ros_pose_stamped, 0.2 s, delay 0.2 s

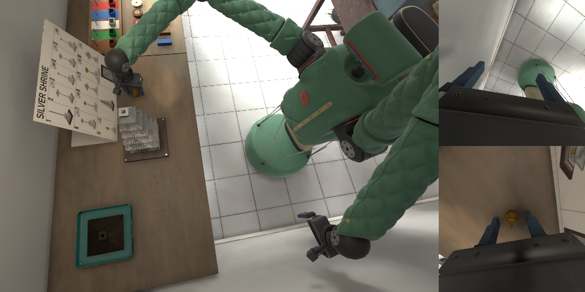R 876 -385 24, 0 0 -100, 92 -38 0, 54. L 440 455 131, 0 0 -100, 0 -100 0, 110. Base. Camera 772 230 880, -19 -25 -95, -92 38 9
right_pose: {position: {x: 0.8759, y: -0.3848, z: 0.0242}, orientation: {x: 0.832, y: 0.555, z: -0.002, w: 0.001}}
right_gripper: {position: 0.0538}
left_pose: {position: {x: 0.4401, y: 0.4547, z: 0.1305}, orientation: {x: -1.000, y: 0.001, z: 0.001, w: 0.001}}
left_gripper: {position: 0.1100}
base: {forward: 0.0000, left: 0.0000, turn_left: 0.000}

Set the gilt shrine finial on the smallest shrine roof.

right_pose: {position: {x: 0.8756, y: -0.3850, z: 0.0178}, orientation: {x: 0.832, y: 0.555, z: -0.001, w: 0.002}}
right_gripper: {position: 0.0137}
left_pose: {position: {x: 0.4395, y: 0.4549, z: 0.1307}, orientation: {x: -1.000, y: 0.000, z: 0.001, w: 0.001}}
base: {forward: -0.0001, left: 0.0000, turn_left: 0.000}
